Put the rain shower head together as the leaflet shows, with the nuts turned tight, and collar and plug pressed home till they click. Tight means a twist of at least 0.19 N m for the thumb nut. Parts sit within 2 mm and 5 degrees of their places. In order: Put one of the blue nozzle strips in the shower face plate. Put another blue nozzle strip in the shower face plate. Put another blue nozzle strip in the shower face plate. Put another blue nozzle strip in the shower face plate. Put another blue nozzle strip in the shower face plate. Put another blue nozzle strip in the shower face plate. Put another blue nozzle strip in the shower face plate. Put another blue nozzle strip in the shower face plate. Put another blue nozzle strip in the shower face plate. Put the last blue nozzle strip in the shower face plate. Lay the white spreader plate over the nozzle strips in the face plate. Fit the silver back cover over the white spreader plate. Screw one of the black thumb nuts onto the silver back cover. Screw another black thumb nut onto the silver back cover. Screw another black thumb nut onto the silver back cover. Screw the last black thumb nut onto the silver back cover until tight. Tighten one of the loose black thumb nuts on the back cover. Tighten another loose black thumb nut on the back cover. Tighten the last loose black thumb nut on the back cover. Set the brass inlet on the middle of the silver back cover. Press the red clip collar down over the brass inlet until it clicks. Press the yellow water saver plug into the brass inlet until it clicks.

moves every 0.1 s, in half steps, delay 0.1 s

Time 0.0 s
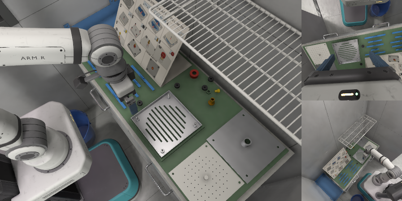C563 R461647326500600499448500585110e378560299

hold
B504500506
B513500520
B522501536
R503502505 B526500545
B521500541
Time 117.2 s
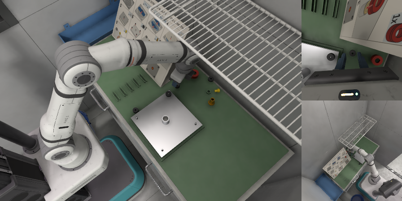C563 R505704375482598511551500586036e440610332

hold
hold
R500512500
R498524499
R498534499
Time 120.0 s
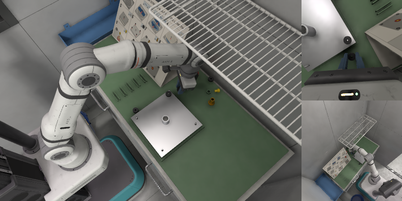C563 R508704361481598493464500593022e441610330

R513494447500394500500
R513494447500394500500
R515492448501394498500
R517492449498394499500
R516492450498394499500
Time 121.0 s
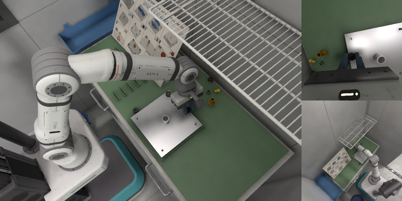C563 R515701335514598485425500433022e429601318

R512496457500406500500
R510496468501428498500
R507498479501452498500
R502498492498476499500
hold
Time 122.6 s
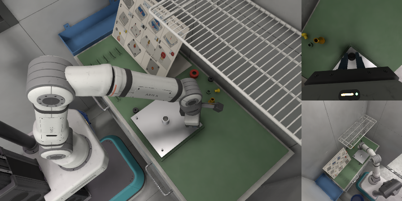C563 R522703326520598496482499402022e430601314

R500508500
hold
hold
hold
R500504500
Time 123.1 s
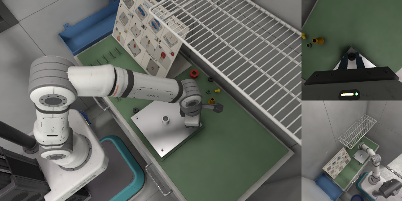C563 R522704326520598496482499402022e431602314

R500508500
R500510500
R500508500502500501510
R500506500
hold
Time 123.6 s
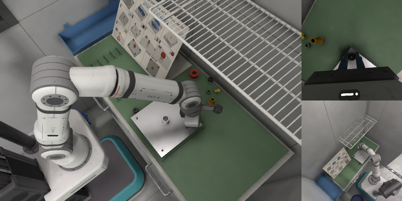C563 R522706326520598496482500402023e432602314

hold
R500500500499498502500
R498498499501494511500
R497498501503490522500
R497502501504488527500
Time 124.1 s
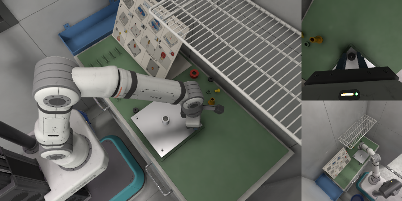C563 R522706326510599499488500401032e435603314

R496506501504488527500
R496504501503492518500
hold
R500498500
hold
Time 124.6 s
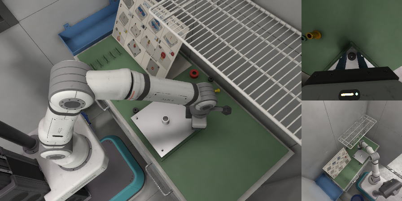C563 R521707326500600500492500400032e440606314

R501500498500500500467
R500500500
hold
hold
R500500500500508500500
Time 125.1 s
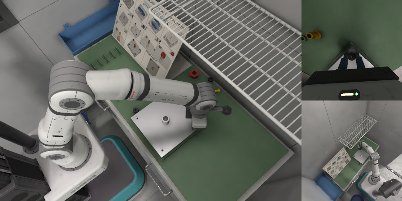C563 R521707326500600500492500400023e440606314

R500500500500548500500
R500500500500588500500
R500500500500610500500
R500500500499614502500
R500500500499614502500
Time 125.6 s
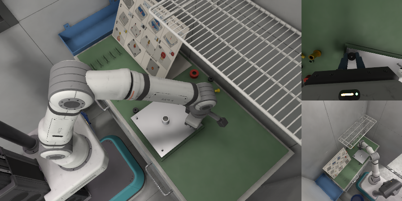C563 R521707326500600500427500432023e440606314

R500500500500614500500
R500500500500616500500
R500500500499616502500
R500500500499614502500
R500500500500614500500
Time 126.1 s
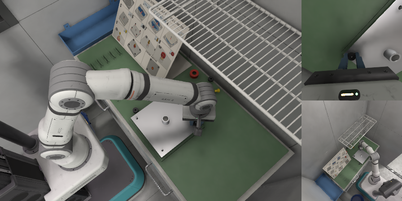C563 R521707326500600500404500529023e440606314

R500500500502614501500
R500500500502614501500
R500500500500614500500
R500500500499616502500
R500500500502616501500
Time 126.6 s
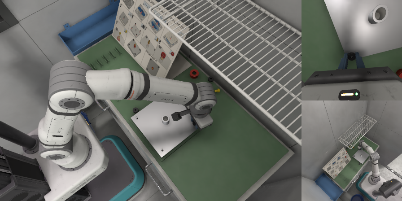C563 R521707326500600499477500597023e440606314

R500500500502614501500
R500500500502614501500
R500500500502614501500
R500500500500614500500
R500500500500616500500
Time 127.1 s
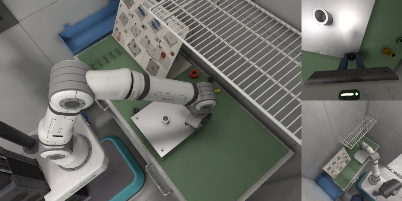C563 R521707326500600499572500569023e440606314

R500500500502616501500
R500500500502614501500
R500500500500614500500
R500500500500614500500
R500500500500614500500
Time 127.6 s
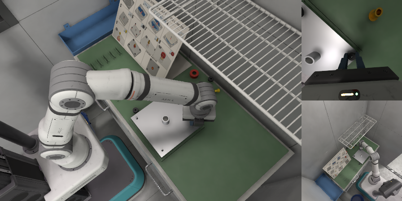C563 R521707326500600500596500472023e440606314

R500500500500614500500
R500498500500616500500
R500498500500608500500
R500498500500568500500
R500498500502526501500
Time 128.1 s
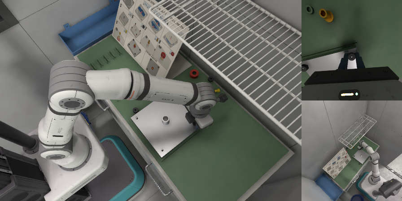C563 R521707326500600500537500407023e440606314

hold
hold
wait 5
R500496500500500500510
hold
hold
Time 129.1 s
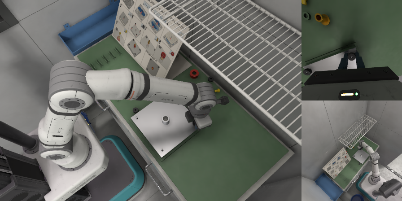C563 R521707326500600500535500406028e440606314

hold
hold
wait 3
R498502499
hold
hold
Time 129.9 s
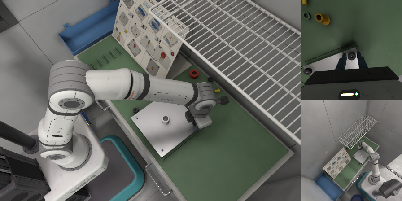C563 R521707326500600500535500406033e440606314

hold
R500484500
R495470503500496500503
R467462510501472498500
R437466520504444495500
R415472529506422494500
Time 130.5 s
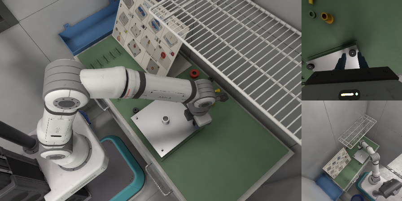C563 R515700328502600501553500415036e431602314

R404480532506412494500
R399490535508408494500
R395496533508408494500
R394500535509410497500
R394500535511412499500
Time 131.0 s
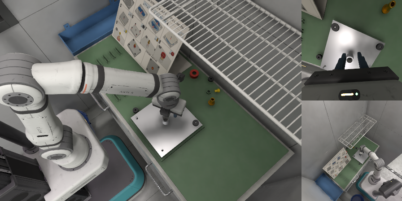C563 R491698336503599510596499473036e409594311

R395504533510410503500
R397510534510410503500
R402516531509412505500
R414518527509420505500
R444524518507450504500
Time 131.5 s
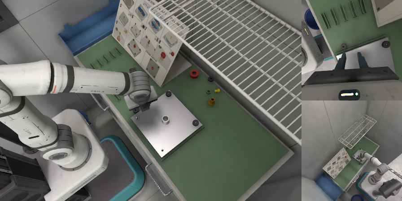C563 R464700345491598516586500551036e396592309

R472528508503480503500
R491520501
hold
hold
hold
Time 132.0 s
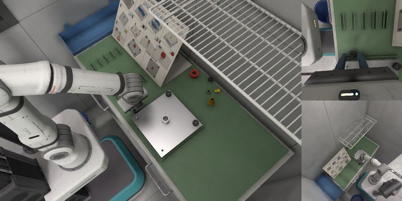C563 R458705346487598516577500563036e397592310

R502512501
R503526499
R501536498
R501538498
R500532500
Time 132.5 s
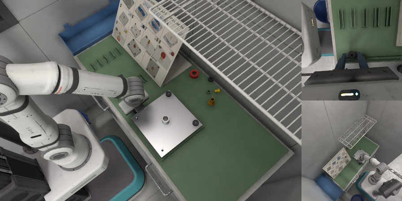C563 R459711346487598516577500563036e402593312

R500526500
R498514499
hold
hold
R500500500500500500464
hold
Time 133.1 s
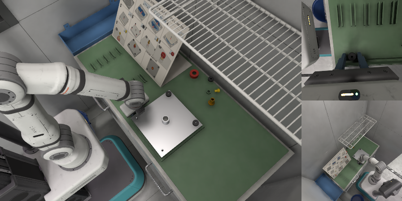C563 R459715346487598516577500563035e404593313

hold
hold
hold
hold
R500484500
R500466500
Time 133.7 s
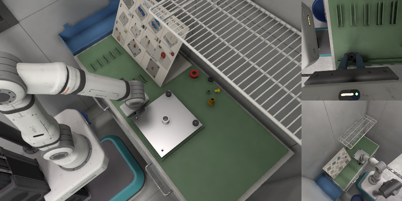C563 R459714346487598516577500563023e404593312

R504440495500494500500
R506430487500482500500
R512446476500450500500
R515474467500416500500
R520492458498396499500
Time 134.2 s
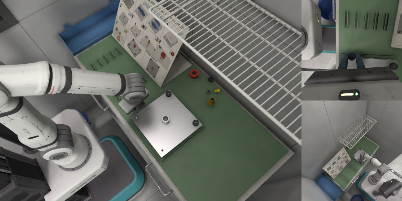C563 R460701342484598513559499581023e399593310

R519498454498392499500
R520500452498392499500
R524500451498394499500
R524500451498394499500
R526500452500394500500
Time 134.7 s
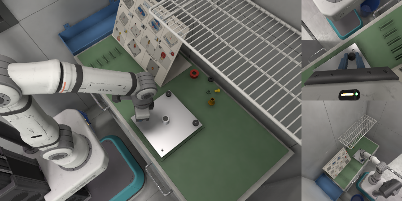C563 R466701330480598493467500594023e404593311

R527500454500392500500
R527500454501392498500
R527500454499394497500
R527498454499394497500
R529500457498394499500
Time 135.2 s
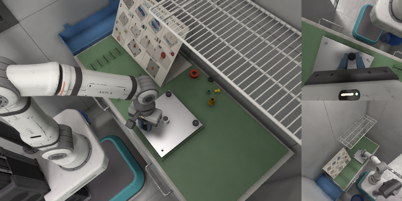C563 R473701318495598480403500525023e401593310

R528498459500394500500
R528500459501392498500
R528498459501392498500
R527498460499396497500
R524500466498404499500
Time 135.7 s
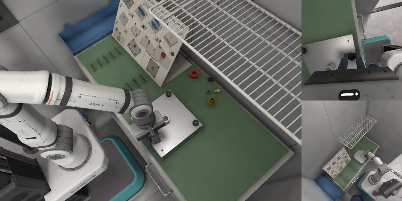C563 R481701307513598485425500434023e396592307

R517498474499426497500
R512498483499452497500
R507498492498476499500
R503500497
hold
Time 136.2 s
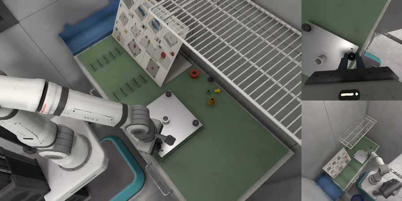C563 R484700302519598492464500407023e396592307

hold
R507504498
R513508494
R518510491
R515510492
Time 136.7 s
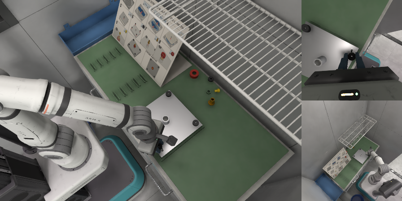C563 R486702301519598492464500407023e399593306

R509510497
R504510499
R500508500
R500508500
hold
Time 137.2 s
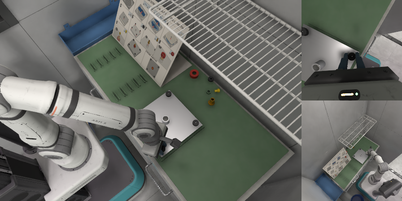C563 R488704300519598492464500407023e402593306

hold
hold
R500504500
R500508500
R500510500
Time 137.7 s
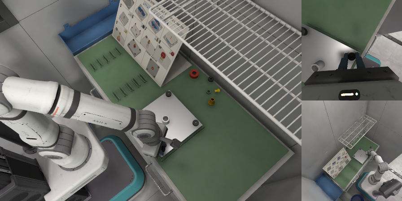C563 R488705300519598492464500407023e402593306

R500508500500500500510
R500506500500500500509
hold
hold
R500498500501498503500
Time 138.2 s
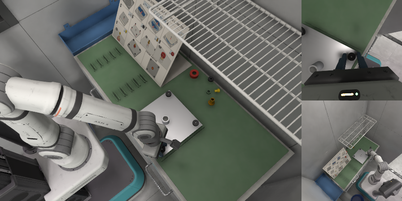C563 R488707300519598492464500407032e403593306

R498498499505496512500
R497498501508492521500
R499502502509490526500
R497502501509490524500
R497502501505494516500
